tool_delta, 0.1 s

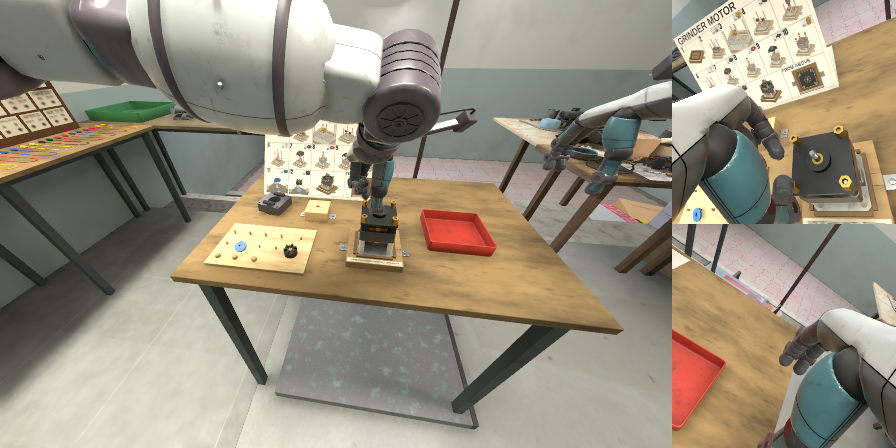R 489 199 427, 0 100 -1, 13 1 99, 90, tips 22 3 153, 34 113 155, 9 113 154. L 65 258 403, 1 100 0, 26 -1 -97, 10, tips 24 -37 133, 27 -80 135, 9 -54 93. Base. Head 4 38. Camera 419, 0 61 79, 100 0 0

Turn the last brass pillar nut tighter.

R499501501500500500501t500500500i500500500m500500500 L525493493500498462499t501500500i500500500m500500500 B500500500
